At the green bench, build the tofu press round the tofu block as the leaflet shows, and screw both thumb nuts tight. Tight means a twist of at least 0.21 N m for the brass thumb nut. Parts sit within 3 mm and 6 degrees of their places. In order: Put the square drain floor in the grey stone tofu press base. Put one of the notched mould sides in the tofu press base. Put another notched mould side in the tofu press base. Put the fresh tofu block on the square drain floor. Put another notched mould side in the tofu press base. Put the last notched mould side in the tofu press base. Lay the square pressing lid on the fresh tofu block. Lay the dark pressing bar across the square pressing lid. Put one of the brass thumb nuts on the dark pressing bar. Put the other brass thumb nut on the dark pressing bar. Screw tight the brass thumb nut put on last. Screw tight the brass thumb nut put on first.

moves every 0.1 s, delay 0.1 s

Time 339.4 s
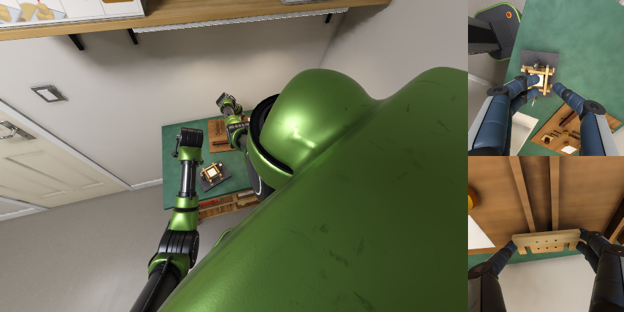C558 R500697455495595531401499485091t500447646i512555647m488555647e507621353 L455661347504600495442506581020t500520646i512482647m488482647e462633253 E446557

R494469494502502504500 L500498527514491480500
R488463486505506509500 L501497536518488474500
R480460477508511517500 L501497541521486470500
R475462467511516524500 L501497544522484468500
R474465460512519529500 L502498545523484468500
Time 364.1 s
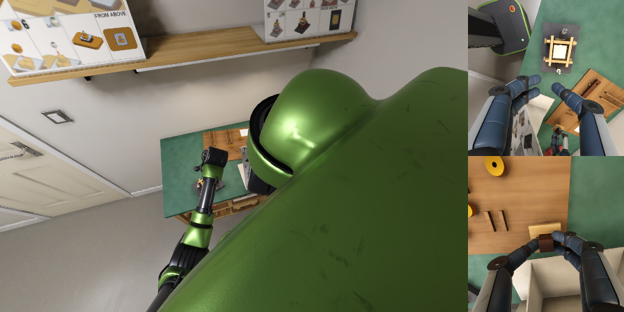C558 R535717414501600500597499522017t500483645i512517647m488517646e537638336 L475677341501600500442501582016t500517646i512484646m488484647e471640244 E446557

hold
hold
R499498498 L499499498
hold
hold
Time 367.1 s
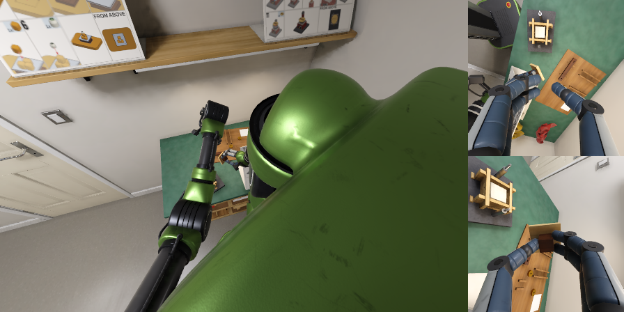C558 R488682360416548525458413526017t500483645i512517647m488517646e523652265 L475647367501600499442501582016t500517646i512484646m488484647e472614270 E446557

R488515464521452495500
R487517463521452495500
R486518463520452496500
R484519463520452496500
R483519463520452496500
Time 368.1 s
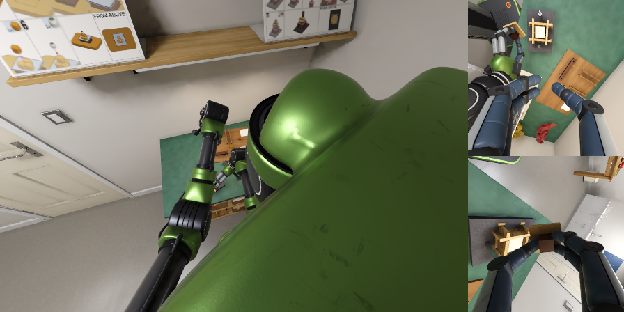C558 R475698329444565449487432428017t500483645i512517647m488517646e531651263 L475647367501600499442501582016t500517646i512484646m488484647e472614270 E446557

R473523459519452498500
R471524459519452498500t500509497i500490496
R470524459519452499500
R469523462519453499500
R472520469519457499500
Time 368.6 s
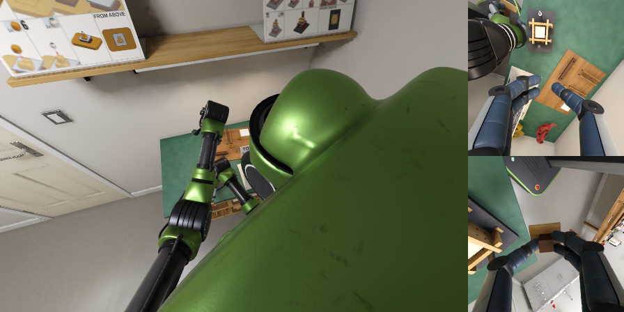C558 R465708313485581444538453421017t500483645i512517646m488517646e540651268 L475647367501600499442501582016t500517646i512484646m488484647e472614270 E446557

R480512490519466499500
R491502514520477500500
R501490541522489500500
R507481559524497500500
R506477568527502500500
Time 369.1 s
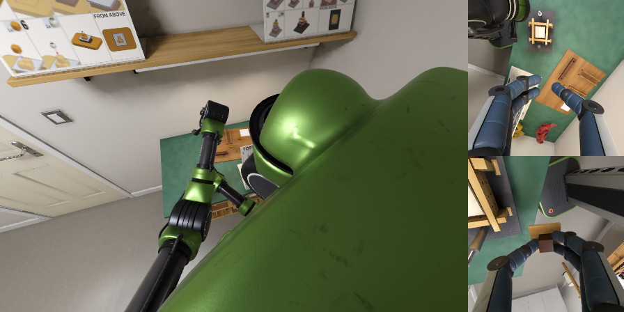C558 R462709320501594467563474426017t500483645i512517646m488517646e540652272 L475647367501600499442501582016t500517646i512484646m488484647e472614270 E446557

R501479567528503500500
R496492555525503500500
R493506541519503500500
R494518524512502500500
R497521512507501500500
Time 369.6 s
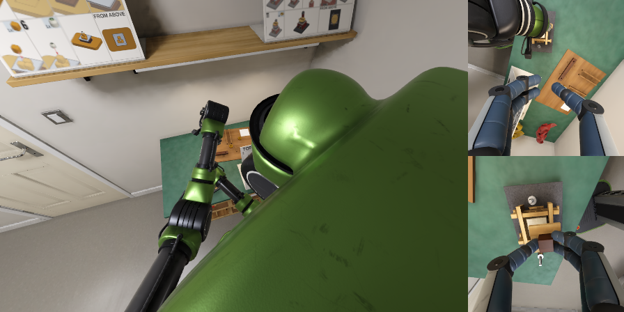C558 R460708342500600497560497420017t500483645i512517646m488517646e537653274 L475647367501600499442501582016t500517646i512484646m488484647e472614270 E446557

R499516504
hold
hold
hold
R500500498
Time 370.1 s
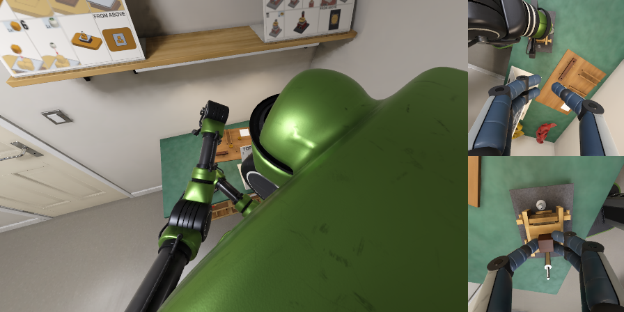C558 R460712344500600500560500420017t500483645i512517646m488517646e537653274 L475647367501600499442501582016t500517646i512484646m488484647e472615270 E446557

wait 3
R499500499
R499502500500499500500
R498504500
R499506500
R500506499
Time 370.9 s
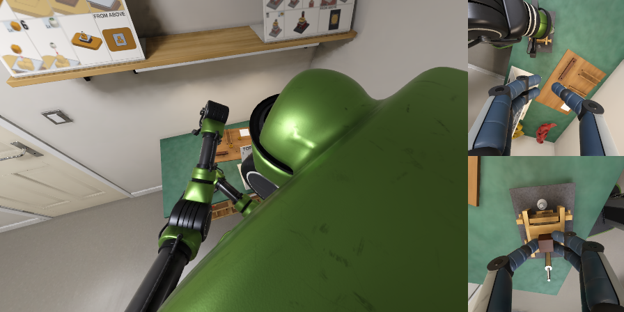C558 R459713344500600499560500420017t500483645i512517646m488517646e536653274 L475647367501600499442501582016t500517646i512484646m488484647e472614270 E446557

R500507499
R500506499500500500500
R500505498
hold
hold
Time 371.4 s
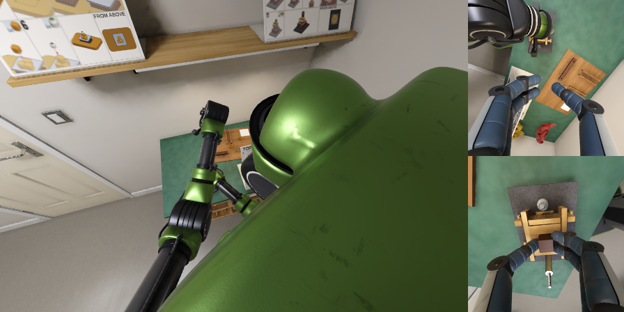C558 R459716344500600499560500420017t500483645i512517646m488517646e536653274 L475647367501600499442501582016t500517646i512484646m488484647e472614270 E446557

hold
Rt500508497i500492497m500492497
Rt500504499i500497499m500497499
Rt500499500i500501500m500501500
Rt500498500i500502500m500502500
Rt500497500i500503500m500503500
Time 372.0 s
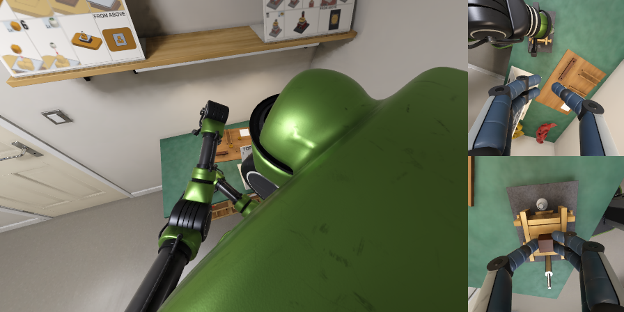C558 R459716344500600499560500420020t500481646i512518647m488518647e536653274 L475647367501600499442501582016t500517646i512484646m488484647e472614270 E446557

Rt500496500i500504500m500504500
Rt500495500i500505500m500505500
hold
hold
hold
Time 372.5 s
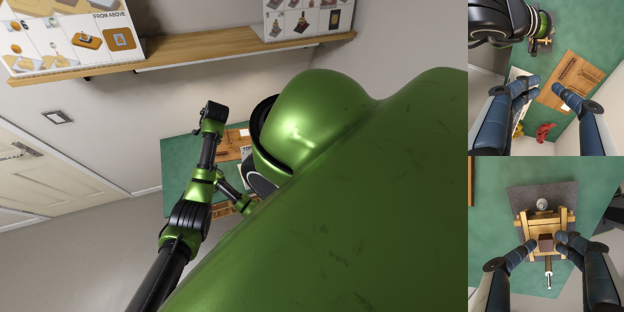C558 R459716344500600499560500420032t500475645i512524647m488524647e536653274 L475647367501600499442501582016t500517646i512484646m488484647e472614270 E446557

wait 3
R501495499
R501489499
R500478499
R500469499
R500468499
R500472498
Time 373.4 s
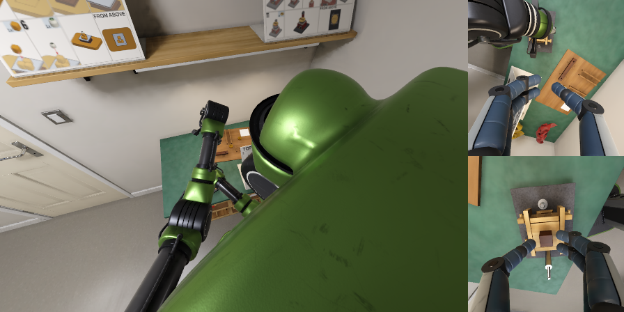C558 R459709344500600499560500420032t500475645i512524647m488524647e536653274 L475647367501600499442501582016t500517646i512484646m488484647e472614270 E446557

R500482498
hold
hold
hold
hold
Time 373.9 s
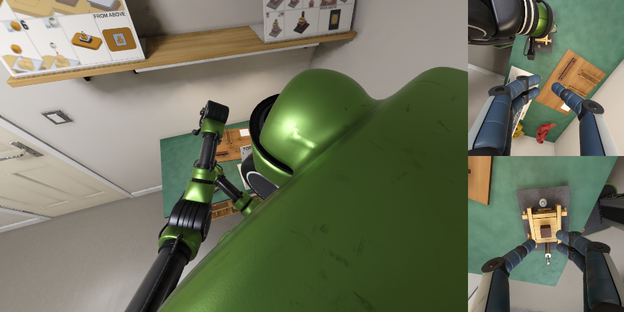C558 R459704344500600499560500420032t500475645i512524647m488524647e536653274 L475647367501600499442501582016t500517646i512484646m488484647e472614270 E446557

R495496500
R489492502
R480487506
R473484508
R473484508
R478487506
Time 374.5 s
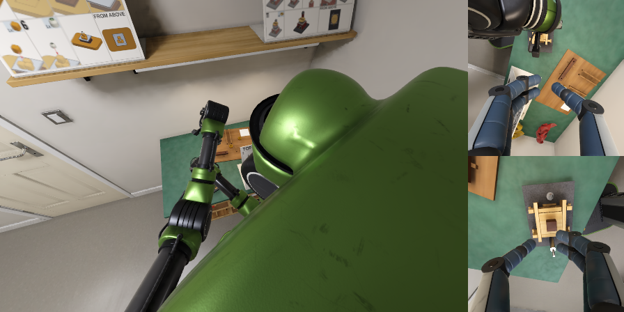C558 R453700346500600499560500420032t500475645i512524647m488524647e530654280 L475647367501600499442501582016t500517646i512484646m488484647e472614270 E446557

R487491503
hold
hold
hold
hold
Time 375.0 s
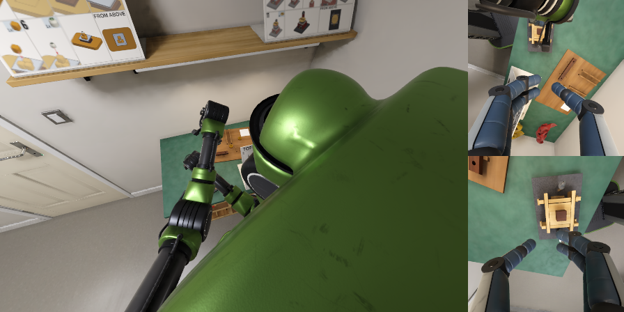C558 R449697347500600499560499420032t500475645i512524647m488524647e528654282 L475647367501600499442501582016t500517646i512484646m488484647e472615270 E446557

hold
B502503502
B508510508
B513518513
B513518512
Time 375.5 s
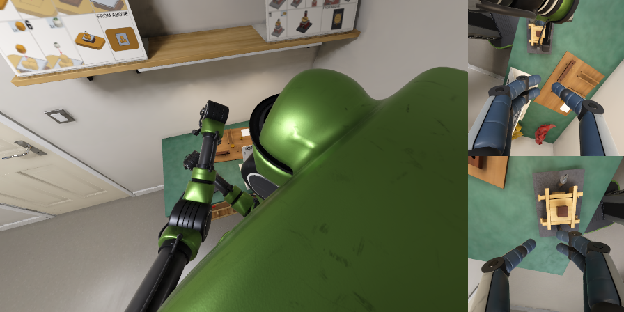C558 R447697347499600499560500420032t500475645i512524647m488524647e525654281 L474647366500600499442501582016t500517646i512484646m488484647e469615269 E446557

hold
hold
hold
R509498502t500499500i500501500m500501500 L510500502 B500500500
R507497504503501504500
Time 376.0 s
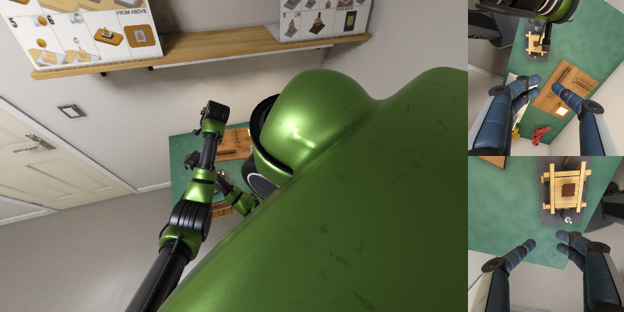C558 R449697347500600499560500420032t500475645i512524647m488524647e527654281 L476647367500600500442501582016t500517646i512484646m488484647e472615270 E446557

R505496508508502507500
R512497517515504512500
R522500529520507517500
R532509541521509518500
R535518550519511516500
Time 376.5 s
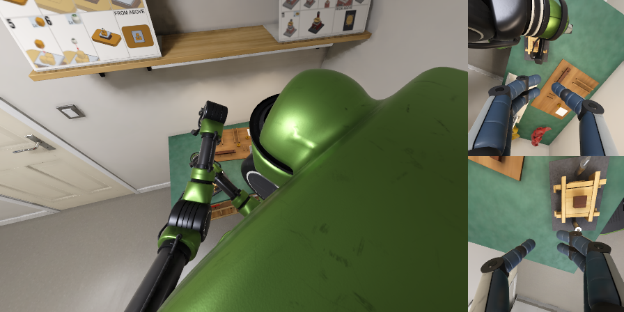C558 R455697357484597517553524419034t500474646i512525647m488525647e537653274 L475648367501600500442501582016t500517646i512484646m488484647e473615270 E446557

R533528554514513511500
R528534556509514506500 L501499499
R524538557504514500500
R523538557499515494500
R525535558494516488500
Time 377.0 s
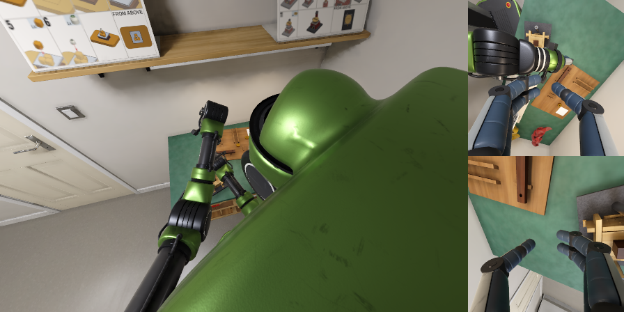C558 R465710379481593531536536414034t500474646i512525647m488525647e530654276 L474648367501600499442501582016t500517646i512484646m488484647e472615270 E446557

R529530558490517482500
R533520555486518476500
R535511550484518473500
R531506540484516473500
R525505529486513476500
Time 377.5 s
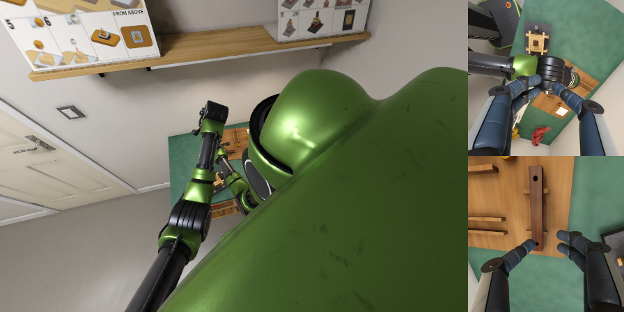C558 R477720400515598515522512403034t500474646i512525647m488525647e515652300 L475648367501600499442501582016t500517646i512484646m488484647e472615270 E446557

R516507517490509483500
R509508507494505490500
R505507501
hold
hold
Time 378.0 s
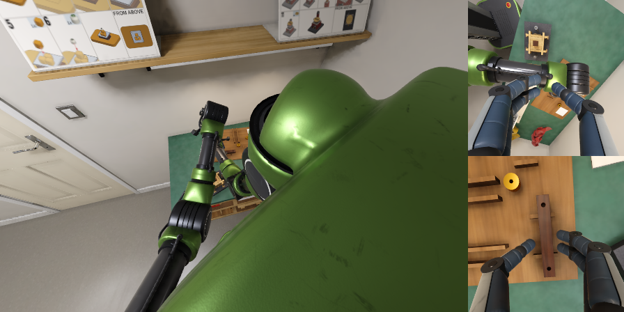C558 R482723405531595504515500401034t500474646i512525647m488525647e509649311 L475647366501600499442501582016t500517646i512484646m488484647e472615269 E446557

hold
hold
hold
hold
R500498496502499502500
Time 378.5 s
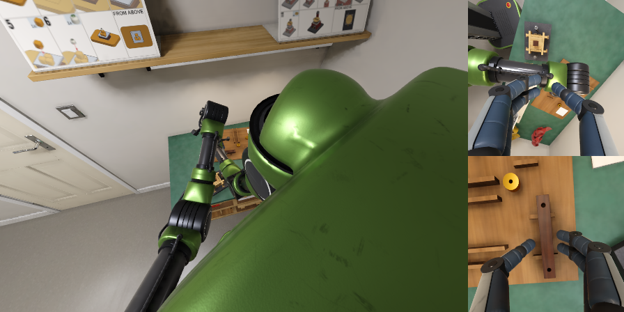C558 R482723405531595505515500401034t500474646i512525647m488525647e509649311 L475648366501600499442501582016t500517646i512484646m488484647e472615269 E446557

R501498492505497505500
R501498486509495509500
R501497482511494512500
R498495486509495509500
R496494494504498503500
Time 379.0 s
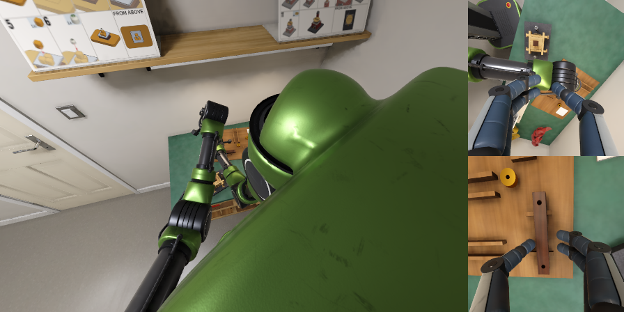C558 R482722401520597516520511403034t500474646i512525647m488525647e515652301 L475647366501600499442501582016t500517646i512484646m488484647e472615270 E446557

R494496505497502495500
R494499512491505489500
R495501513490506488500
R497502509492505491500
hold
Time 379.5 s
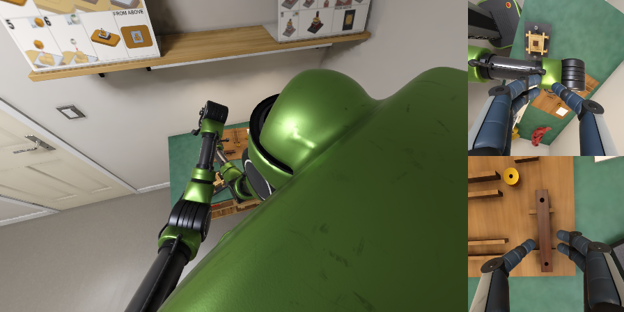C558 R480722404531595507516502401034t500474646i512525647m488525647e509649310 L475648366501600499442501582016t500517646i512484646m488484647e472615269 E446557

R500499499498501498500
hold
hold
hold
hold
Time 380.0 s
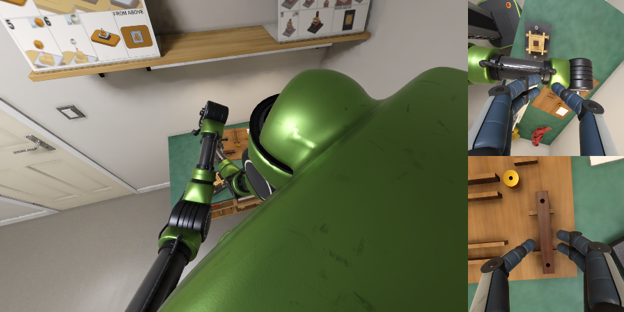C558 R480722405532594505515500401034t500474646i512525647m488525647e507648312 L475647366501600500442501582016t500517646i512484646m488484647e472615270 E446557

hold
hold
R501500499
R501502498
R501504499
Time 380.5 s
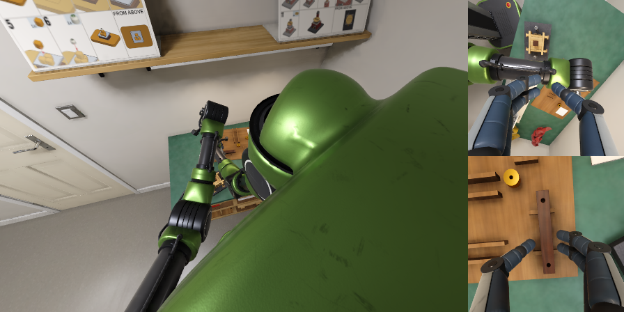C558 R480723404532594505515500401034t500474646i512525647m488525647e508648312 L475647366501600499442501582016t500517646i512484646m488484647e472615269 E446557

R501505499
R500506499
R500506499
R500506499
R500506499
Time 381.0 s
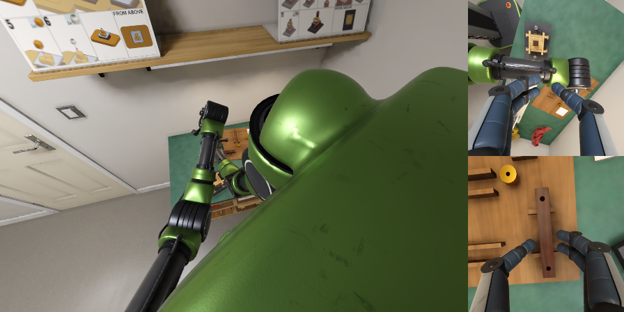C558 R480726404532594505515500401034t500474646i512525647m488525647e507648313 L475648366501600499442501582016t500517646i512484646m488484647e472615269 E446557

R500506498
R500507498
hold
hold
hold
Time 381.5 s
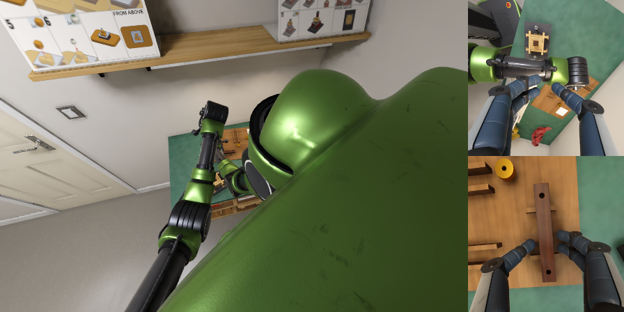C558 R480728405532594505515500401034t500474646i512525647m488525646e507648314 L475647366501600499442501582016t500517646i512484646m488484647e472615270 E446557

hold
Rt500505500i500495500m500495500
hold
R501500499t500505500i500495500
Rt500505500i500495500m500495500
Rt500505500i500495500m500495500
Rt500505500i500495500
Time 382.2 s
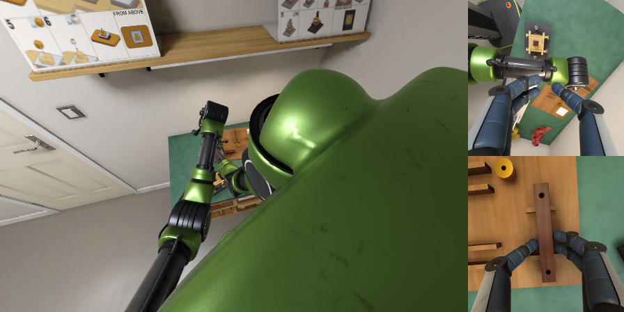C558 R480728405532595505515500401022t500481646i512519647m488520646e507647314 L475647367501600499442501582016t500517646i512484646m488484647e472615270 E446557

Rt500500499i500499500m500495500
Rt500499499m500498500
Rt500505498i500495498m500497499
Rt500510497i500493497m500495498
Rt500513496i500490497m500492498
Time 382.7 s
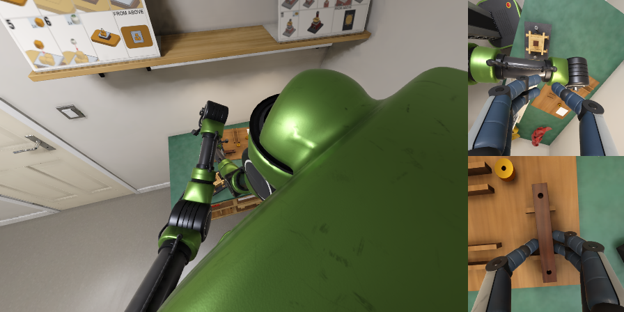C558 R480728405532595505515500401019t500482645i512517647m488518646e507647314 L475647367501600499442501582016t500517646i512484646m488484647e472615270 E446557

R500500499501500500500m500492497
R500498499
R500493498t500510497
R500486497501499501500t500508497i500491497m500493498
R499479494503498503500t500507498i500492497m500494498
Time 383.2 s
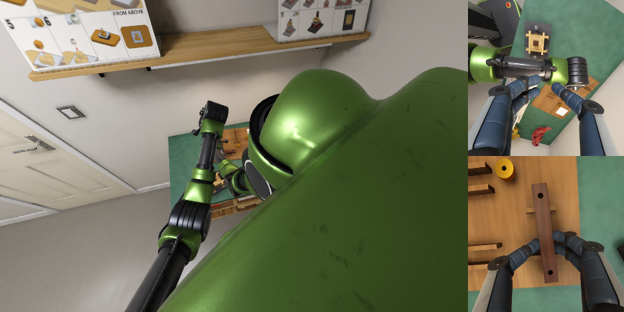C558 R480727404532595505515500401017t500484645i512517647m488518646e507648313 L475647366501600499442501582016t500517646i512484646m488484647e472615270 E446557

R495477487506495506500
R490484476511490512500
R481489465516485516500i500493498
R472491456518482517500t500509497i500492497
R463488452518481516500i500491497m500493498
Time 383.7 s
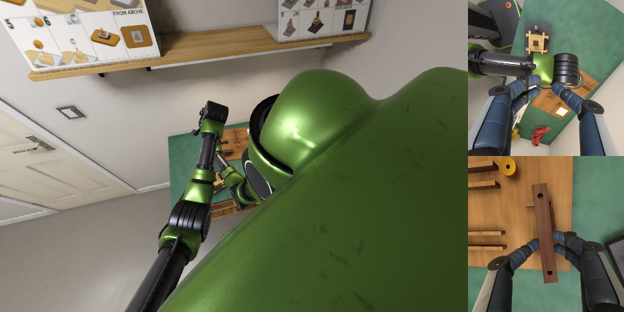C558 R477722399521596517524512404018t500483645i512517647m488518646e514652300 L475647366501600499442501582016t500517646i512484646m488484647e472615269 E446557

R458482451515481512500t500511496i500490497m500492498
R458476450511483506500
R462471449506485500500
R471469446501488495500
R483468443496491490500
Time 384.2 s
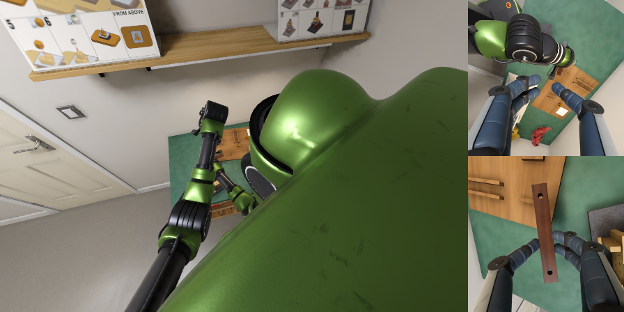C558 R460713379501593538544533417017t500483645i512517647m488518646e528654281 L475648367501600499442501582016t500517646i512484646m488484647e472615270 E446557

R496470439492493486500
R509474438488495483500
R518481439487497482500
R523490446486498483500
R523498456488499486500
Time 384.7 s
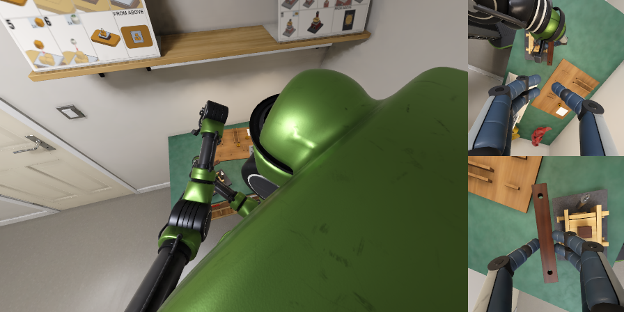C558 R461703355516595528556515418017t500483645i512517647m488518646e535653278 L475647367501600499442501582016t500517646i512484646m488484647e472615270 E446557

R517504470491500490500
R510507483
R505506491t500509497i500491497m500493498
Rt500507498i500493497m500494498
R501500498499500499500
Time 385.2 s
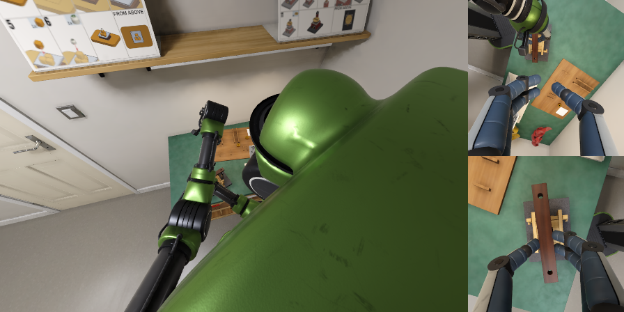C558 R467705346526594519557501418017t500483645i512517647m488518646e537653277 L475647367501600499442501582016t500517646i512484646m488484647e472615270 E446557

hold
Ri500493498
hold
hold
R501501498500501500500
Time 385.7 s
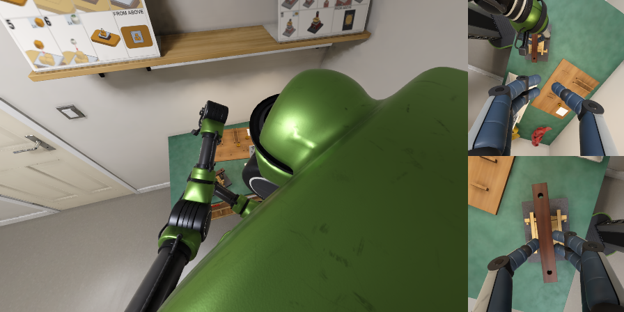C558 R467705346527594519557500418018t500483645i512517647m488518646e537653277 L475647367501600499442501582016t500517646i512484646m488484647e472615270 E446557

R501502498500503501500
R501504498
R501505498
R500506499
R500507499
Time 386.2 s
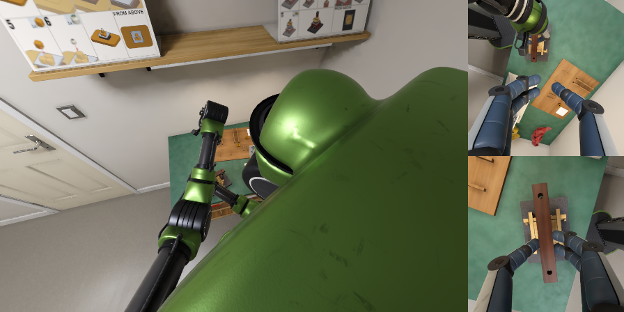C558 R467706345527595518555500417018t500483645i512517647m488518646e537653277 L475647367501600499442501582016t500517646i512484646m488484647e472615270 E446557

R500507499
R500507499
R500507498
R501507498
R501507498
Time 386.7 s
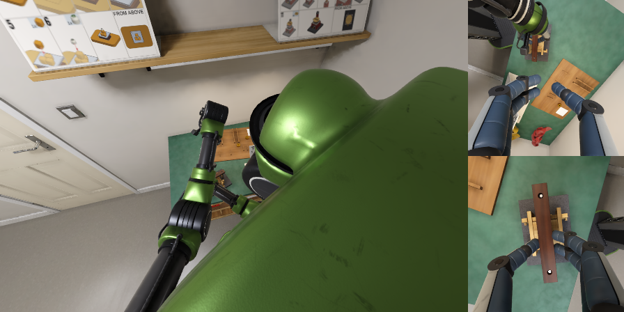C558 R467709346527595518555500417018t500483645i512517647m488518646e537653277 L475647367501600499442501582016t500517646i512484646m488484647e472615270 E446557

R500507499
R500507499
R500505499
R500503498
hold
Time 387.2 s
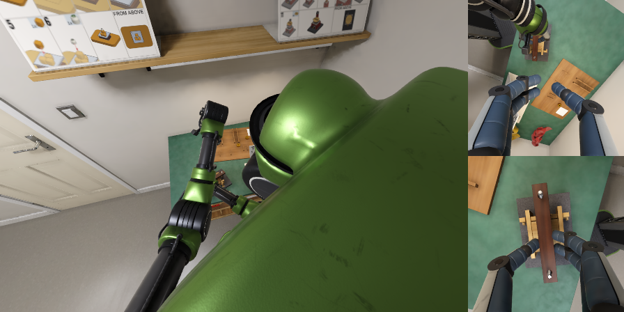C558 R467712346527595518555500417018t500483645i512517647m488518646e536653277 L475647367501600499442501582016t500517646i512484646m488484647e472615270 E446557

hold
Rt500506498i500494498m500496499
Rt500502500i500498500m500499500
Rt500499500i500501500m500501500
Rt500498500i500502500m500502500
Rt500497500i500504500m500503500
Rt500496500i500505500m500505500
Rt500490500i500509500m500509500
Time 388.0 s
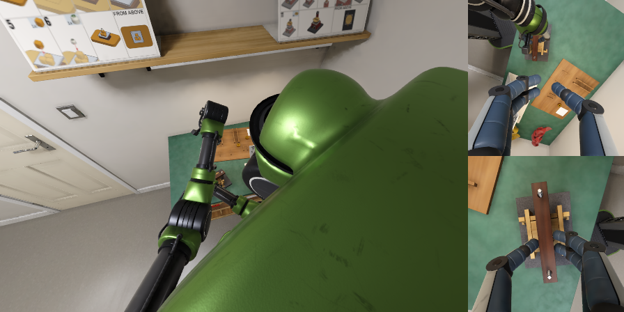C558 R467712345527595518555500417025t500479646i512521647m488521646e536653277 L475648367501600499442501582016t500517646i512484646m488484647e472615270 E446557

Rm500507500
hold
hold
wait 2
R500498499
R500494499
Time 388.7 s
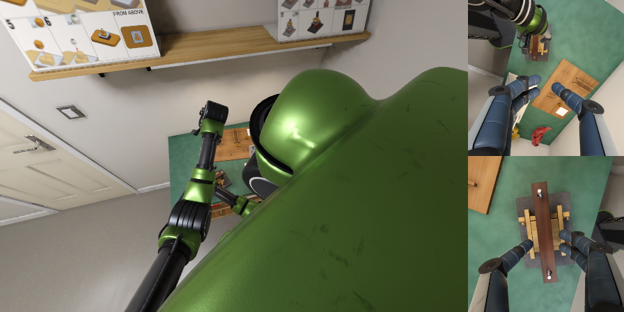C558 R467712345527595518555500417040t500470646i512528647m488528647e536653277 L475648367501600499442501582016t500517646i512484646m488484647e472615270 E446557

R500488500501501500500
R501480502502502502500
R502474507505503506500
R505475518509507512500
R509480529514511519500
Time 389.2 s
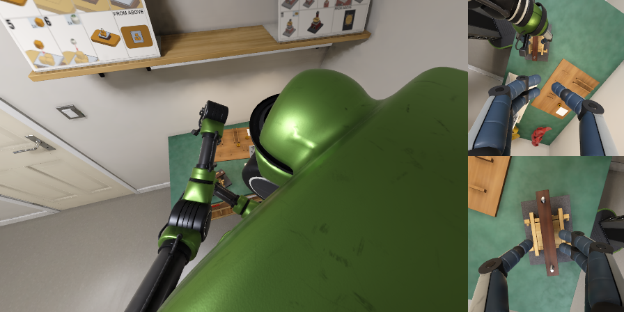C558 R468705348522595521552506415041t500470646i512528647m488528647e538653276 L475648367501600499442501582016t500517646i512484646m488484647e472615270 E446557

R513487540516515525500
R517494546516518528500
R522500552514520530500
R526506555511522530500
R531511557507523529500
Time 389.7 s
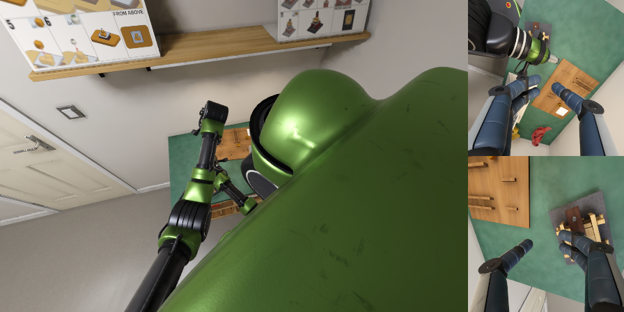C558 R473703367494593536522537409041t500470646i512528647m488528647e539651268 L475647367501600499442501582016t500517646i512484646m488484647e472615270 E446557

R534515557503524526500
R537517557498524522500
R538519556493524518500
R540519556489525514500
R540519556485525509500
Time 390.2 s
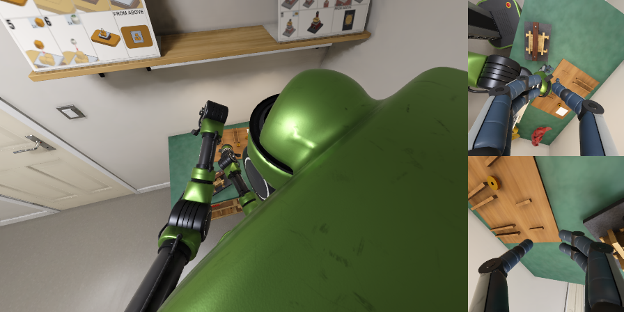C558 R487710390478590537480533408041t500470646i512528647m488528647e529654274 L475647367501600500442501582016t500517646i512484646m488484647e472615270 E446557

R540518556482526504500
R539516556479526500500
R537513555477527495500
R534511553476527491500
R528511545478523489500
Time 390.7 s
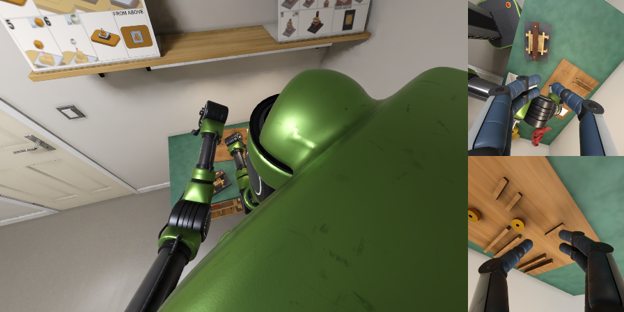C558 R502718413488598516447508415041t500470646i512528647m488528647e519652305 L475647367501600500442501582016t500517646i512484646m488484647e472615270 E446557

R521512535482518490500
R513513521488512492500
R507512510
hold
R501503499
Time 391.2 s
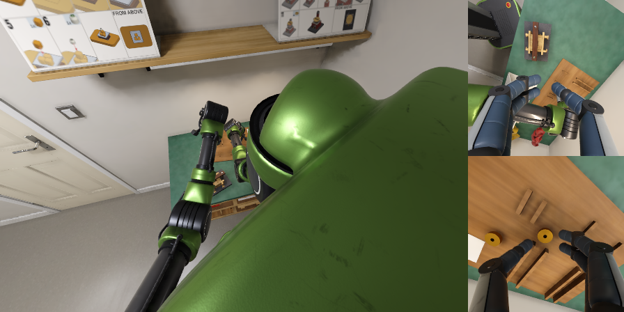C558 R507723421500600500434500425041t500470646i512528647m488528647e515643326 L475648366501600499442501582016t500517646i512484646m488484647e472615269 E446557

hold
R500499499500500500500
hold
hold
R500500499
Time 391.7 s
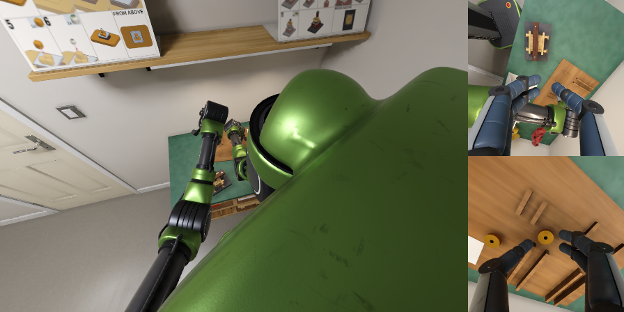C558 R507724422500600500434500425041t500470646i512528647m488528647e514643327 L475648366501600499442501582016t500517646i512484646m488484647e472615269 E446557

R500501499
R500502499
R500504499
R501505499
R501506499
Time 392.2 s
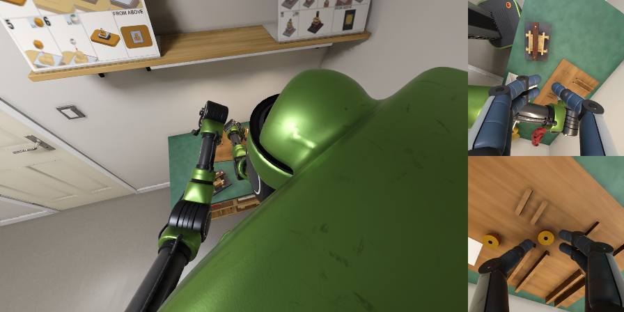C558 R507725422500600500434500425041t500470646i512528647m488528647e514642328 L475647366501600499442501582016t500517646i512484646m488484647e472615269 E446557

R501507498
R500507498
R500507498
R500506498
R500504499
